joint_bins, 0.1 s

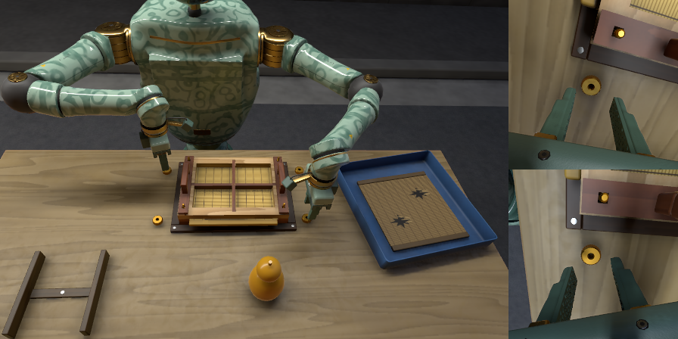R joints 103 33 -94 127 125 -104 19, 358 -97 60, 0 1 -100, 96 30 1, 40. L joints 95 52 -85 89 126 -113 -14, 530 311 59, 0 -2 -100, -100 -3 0, 40. Torso joints 321. Base. Camera 1026 94 800, -65 7 -76, 5 100 5

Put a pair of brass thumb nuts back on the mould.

129 127 127 128 129 127 128 93 128 128 128 128 128 128 128 93 128 128 128 128
